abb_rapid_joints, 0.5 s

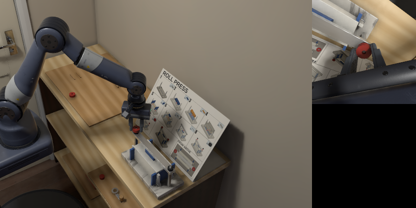R joints 38 39 80 0 61 98, 440 -299 149, 0 0 -100, -69 73 0, 31. Torso joints 563. Base. Camera -165 -1126 1122, 50 59 -63, 78 -62 4
MoveAbsJ [38.3,38.5,80.4,0.1,61.0,98.4], vmax, fine, tool0;
g_MoveTo 30.7;
Set_torso [562.8];
Set_base [0.0,0.0,0.0];

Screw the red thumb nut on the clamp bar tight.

MoveAbsJ [38.3,38.6,80.3,0.1,61.1,114.3], vmax, fine, tool0;
g_MoveTo 0.6;
